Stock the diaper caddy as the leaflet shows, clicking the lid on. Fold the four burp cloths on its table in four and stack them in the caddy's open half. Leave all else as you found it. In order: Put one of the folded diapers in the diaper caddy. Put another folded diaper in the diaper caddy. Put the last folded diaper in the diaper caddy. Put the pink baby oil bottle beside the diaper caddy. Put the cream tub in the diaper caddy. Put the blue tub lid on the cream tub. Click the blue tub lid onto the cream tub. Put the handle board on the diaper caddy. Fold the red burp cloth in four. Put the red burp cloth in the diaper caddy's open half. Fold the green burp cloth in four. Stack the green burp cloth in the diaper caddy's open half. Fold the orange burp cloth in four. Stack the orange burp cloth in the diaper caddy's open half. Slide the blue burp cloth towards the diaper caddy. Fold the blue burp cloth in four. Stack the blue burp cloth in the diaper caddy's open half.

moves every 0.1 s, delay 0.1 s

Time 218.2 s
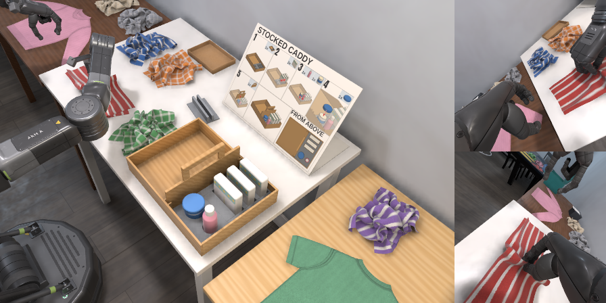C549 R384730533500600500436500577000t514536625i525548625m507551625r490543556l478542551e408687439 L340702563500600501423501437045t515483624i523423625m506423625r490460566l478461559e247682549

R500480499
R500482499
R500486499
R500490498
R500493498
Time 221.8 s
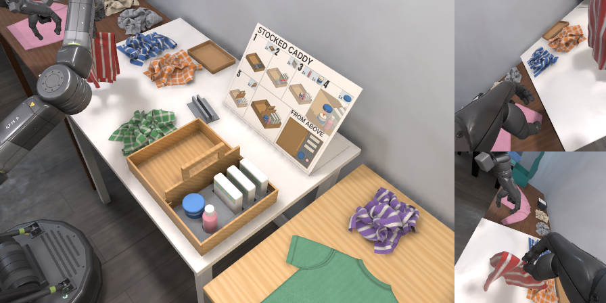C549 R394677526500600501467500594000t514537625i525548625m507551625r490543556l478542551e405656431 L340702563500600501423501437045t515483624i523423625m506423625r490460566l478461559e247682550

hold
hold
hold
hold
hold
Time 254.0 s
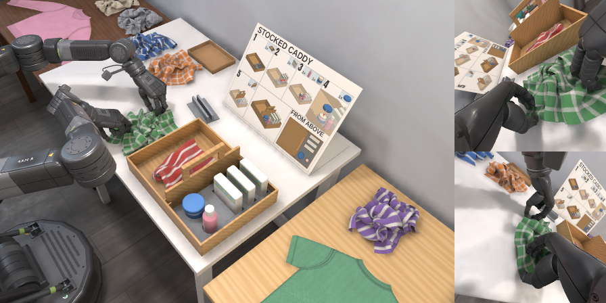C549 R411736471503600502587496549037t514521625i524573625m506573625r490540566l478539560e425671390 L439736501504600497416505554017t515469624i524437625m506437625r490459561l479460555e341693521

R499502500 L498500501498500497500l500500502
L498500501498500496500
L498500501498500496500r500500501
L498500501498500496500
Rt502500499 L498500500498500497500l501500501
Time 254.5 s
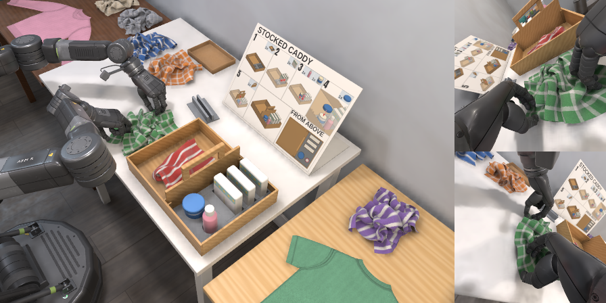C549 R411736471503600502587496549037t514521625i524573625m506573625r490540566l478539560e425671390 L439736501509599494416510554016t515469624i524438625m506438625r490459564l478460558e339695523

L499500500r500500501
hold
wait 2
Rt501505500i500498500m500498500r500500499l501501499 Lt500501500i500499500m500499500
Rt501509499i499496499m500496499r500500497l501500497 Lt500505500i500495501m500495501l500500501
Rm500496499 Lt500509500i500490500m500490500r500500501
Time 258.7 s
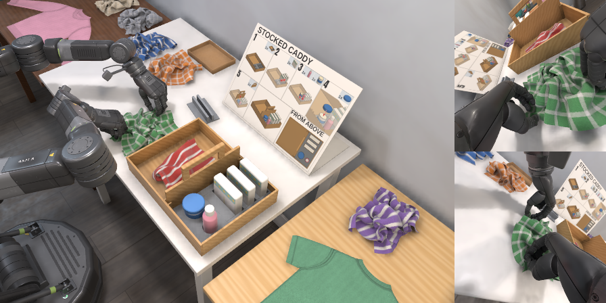C549 R411737471503600502587496549000t517553617i523556624m505546618r491541557l479541552e425671390 L439736501503600498416503554016t515469624i524435626m506442625r490459566l479460559e342693520

Rt502516491i496484493m500496499 Lt500496500i500506500m500505500
Rt502517491i496483493m500496499r499501499 Lt500496500i500506500m500505500
Rm500496499r500501499 Lt500496500i500507499m500506499
Rt502518490i495482493 Lt500496500i500507499m500506499
Ri496481492m499496499 Lt500496500i499507500m500504500
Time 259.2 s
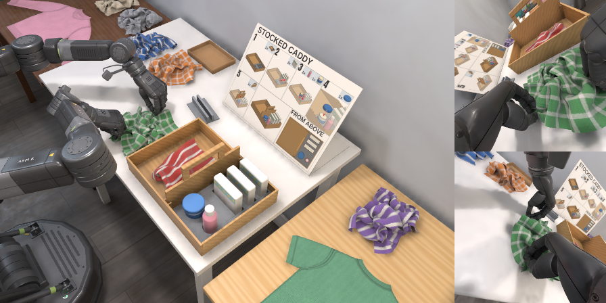C549 R411737471504600502587496549000t518553618i524556625m506543618r490542556l478542551e425671390 L439736501503600498416503554003t515464624i524442626m506449625r490459566l479460559e342693520

Rt502519489 Lt500495500
Rt502520488i498479491 Lt500493499i499507499
Rt502521488m499496498 Lt500492499i500506498
Ri495480491 Lt500490497i499506498m499506497
Lt502476490i496511495m498512493r500500498l500500498
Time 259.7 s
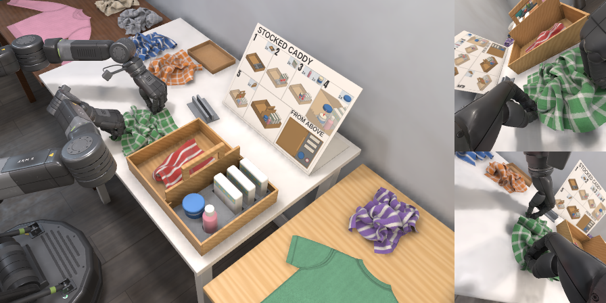C549 R411737471504600503587496549000t516552619i520557626m505541618r490543556l478542551e425671390 L439736501503600498416503554000t515463626i524450626m507451627r490459566l479460559e342693520

Lt504464481i494517492m497519488r500500497
Lt505460478i494519491m496520487l501500497
Lr500500497
Ri494483492 Lr500500497l501499498
Ll500500498
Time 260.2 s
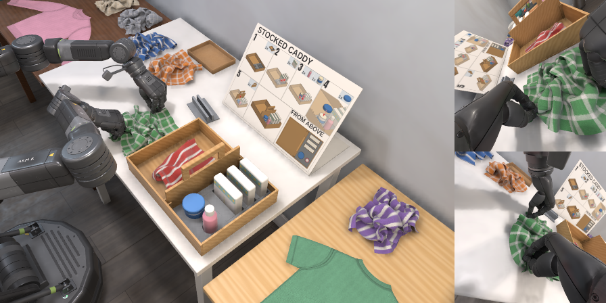C549 R411737471504600502587496549000t516554619i525552625m505541618r490543556l478542551e425671390 L439736501503600499416503554000t514460624i522455624m507452626r490459563l479460557e342693520

Lr500500497l500500498
Ll500500498
Lr500499497l500499498
Ll500499498
Lr500499498l500499498
R500498500 L499500501
R500497500499500501500 L498498501r499499499l500499499
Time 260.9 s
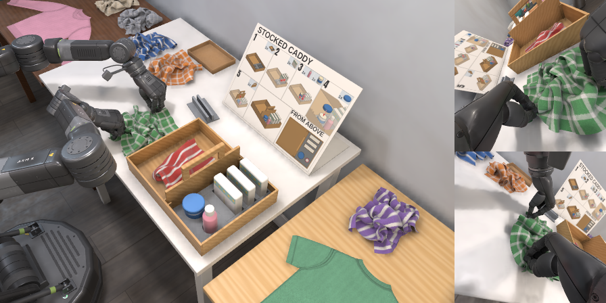C549 R411737471503600502587496549000t515554619i523553625m505541617r490543556l478542551e425671390 L439736501503600499416503554000t514459624i523455624m507452626r490459557l478459552e342693520

R500493500 L498495501500500501500r499499499
R499490500499499501500 L498491502
R499487500e498491497 L497487502r500499499
R499486500499500501500i497481491m500497499 L497485502501500500500
R498486500499500501500 L497486502501500501500
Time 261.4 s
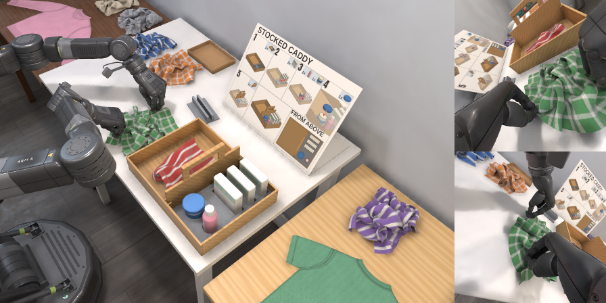C549 R411734471502600501587498549000t515554619i523554625m505541617r490543556l478542551e425669389 L439734501501600499416502554000t514459624i523455624m507452626r490458556l478458551e342691520

R499489500499500501500i497481491 L497489501
R500491500 L498492501
R500494500499500501500 L498494501
Rt505516490i497484492m500499500r500501499l500501499
R498498500t503509495i498489496m500502503r500501498l500501498
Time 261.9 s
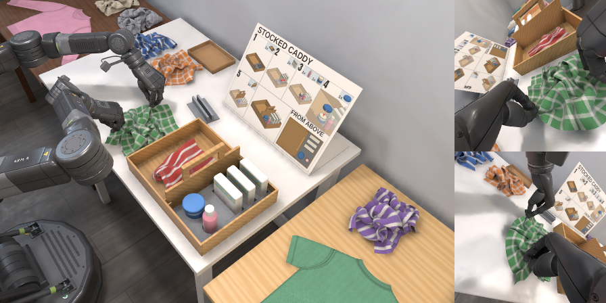C549 R411729471500600500587500549000t514555618i523552625m505540618r490543556l478542551e424666388 L438729502500600500415501553000t514459624i523455624m507452626r490457556l478458551e342688519

Rt501501499i500493498m500505505
Rt500493501i501497500m499509506r499501498l500501498
Rt499489503i501499501m499510507r499501500l501500500
Rt498487503i500502501m499512507r500500501l500499501
Rt497478504i501511502m499519507r500498504l501498504
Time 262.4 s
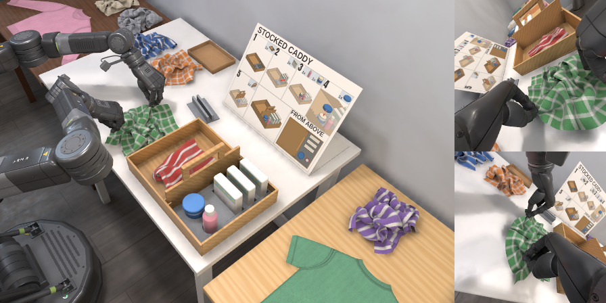C549 R411728471500600499587501549000t516551619i526553626m505541619r490544554l478543549e424666388 L438729502500600500416501554000t514459624i523455624m507452626r490457556l478458551e342688519

Rt497468503i500522501m498526505r500497506l502497506
Rt497470502i500519500m500526502r500497509l501497509
Rt499482500i499516499m501519500
Rt500492501i499508499m502511500
Rt501498501i499504499r500500502
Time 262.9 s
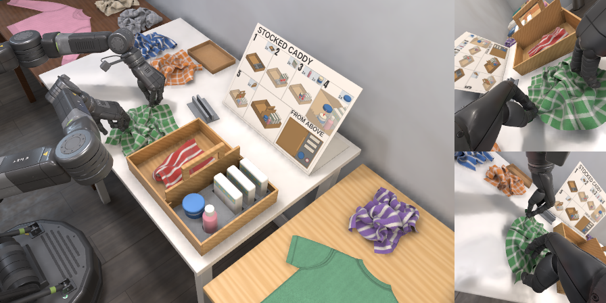C549 R411728471500600499587501549043t513517623i526575627m504574626r490540563l479539558e424666388 L438729502500600500416501553000t514459624i523455624m507452626r490457556l478458551e342688519

Ri499501499r500500502
Rm501501499
Rt501500500
Rt501501500i499500499
Rt501501501
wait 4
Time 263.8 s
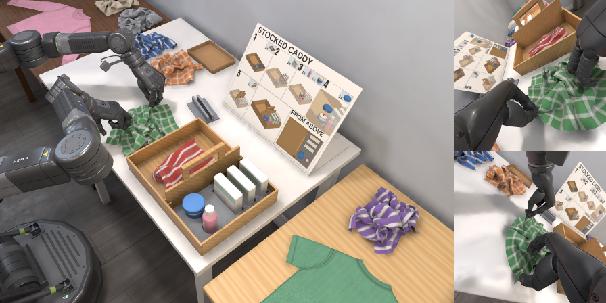C549 R411728471500600499587501549048t515515625i524578625m506579625r490540566l479539559e424666388 L438729502500600500416501554000t514459624i522455624m507452626r490457556l478458551e342688519

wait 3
R498500500501498499500
R497502499501497499500
R497504498501495499500
R497504498501495499500
R497506498501495499500
R498506499500496499500
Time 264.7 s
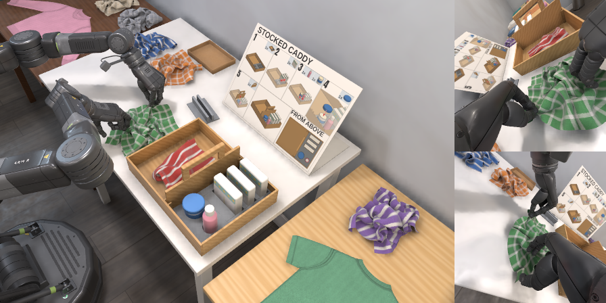C549 R410730470501600501584499554048t515515625i524578625m506579625r490540566l479539559e424668386 L438729502500600500416501554000t514459624i522455624m507452626r490457556l478458551e342688519

R499507500500497500500
R500507501500498500500
R501506502
R501504502
R500502501
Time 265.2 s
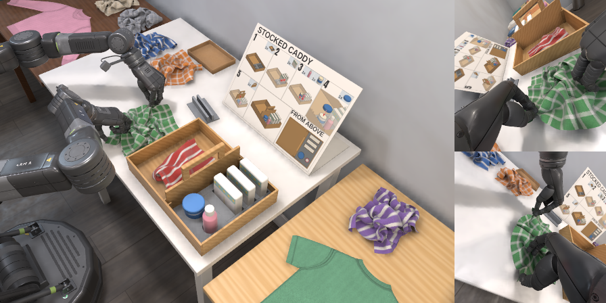C549 R411734470501600501581498558048t515515625i524578625m506579625r490540566l479539559e425670386 L438729502500600500416501554000t514459624i522455624m507452626r490457556l478458551e342688519

R499501501
hold
hold
hold
R498500500
hold
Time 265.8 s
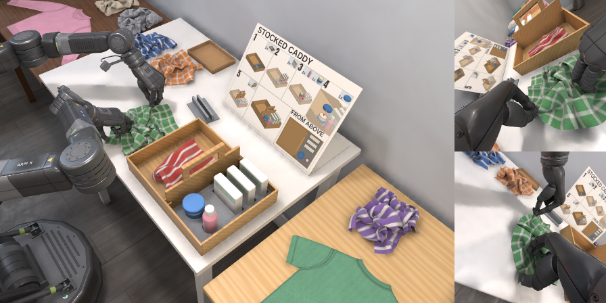C549 R411735471501600501581498558048t515515625i524578625m506579625r490540566l479539559e425671386 L438729502500600500416501554000t514459624i522455624m507452626r490457556l478458551e342688519

R499501499
R499501499 L499498500500501500500
R499502500
R498502500 L498498499500500500500
hold
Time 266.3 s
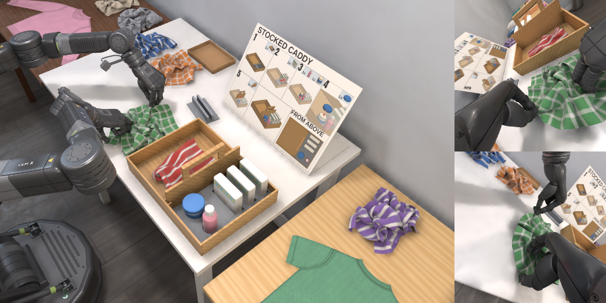C549 R411736471501600501581498558048t515515625i524578625m506579625r490540566l479539559e425671386 L438729502500600500416500554000t514458624i522456624m507451626r490457556l478458551e342688519

R498501500 L498499500
R499501500
Rt501499500
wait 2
Rt501505500i500495500m500495500
hold
Rm500495500
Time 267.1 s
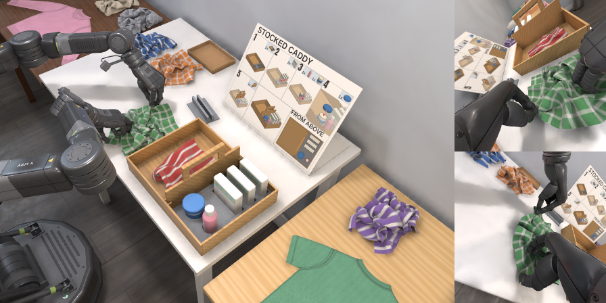C549 R411736471501600501581499558048t514516624i524578625m506578625r490540566l479539559e425672386 L438729502500600500416500554000t514458624i522456624m507451626r490457556l478458551e342688519

Rt501505500i500496500m500495500
Rt500505500i500496500m500495500
Ri500496500m500495500
Rt500505500i500496500m500495500
Rt501506500i500496500m500495500
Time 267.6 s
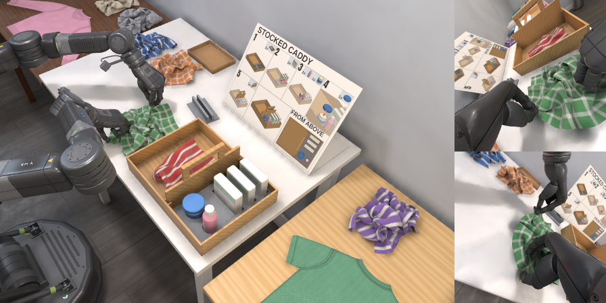C549 R411736470501600501581499558035t514520625i523570625m506569625r490540566l479539559e425672386 L438729502500600500416500554000t514458624i522456624m507451626r490457556l478458551e342688519

Rt501506500i500496500m500495500
Rt501506500i500496500m500495500
Rt500507499i500496500m500495500
Rt500507499i500496500m500495500
Rt500506500i500496500m500495500
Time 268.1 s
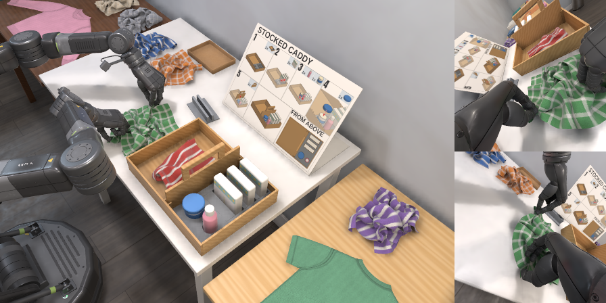C549 R411736470501600501581499558022t515525625i523564625m506562625r490540566l479539559e425672386 L438729502500600500416500554000t514458624i522456624m507451626r490457556l478458551e342688519

Rt500505500i500496500m500495500
Rt500505500i500495500m500495500
Rt500506500i500495500m500495500
Rt500506500i500495500m500495500
Rt501506500i500495500m500495500
